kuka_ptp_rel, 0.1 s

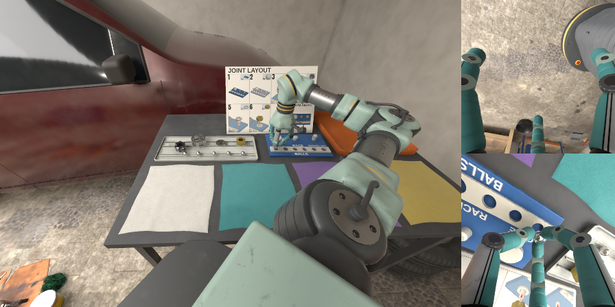R joints 107 104 -99 102 -134 121 97, 261 -617 49, 0 0 -100, 77 64 0, 12, tips 0 -14 146, 12 7 146, -13 7 146. L joints -13 113 25 123 -98 104 -83, 336 391 171, 0 0 -100, 0 -100 0, 142, tips 0 82 147, 71 -41 147, -71 -41 147. Torso joints 246. Base. Head -52 42. Camera 74 -67 488, 46 -58 -67, -79 -62 0

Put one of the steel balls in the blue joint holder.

R: PTP_REL {A1 0.20, A2 0.16, A3 -0.89, A4 -0.04, A5 0.67, A6 -1.28, A7 0.35}
R: GRIP(0.0)
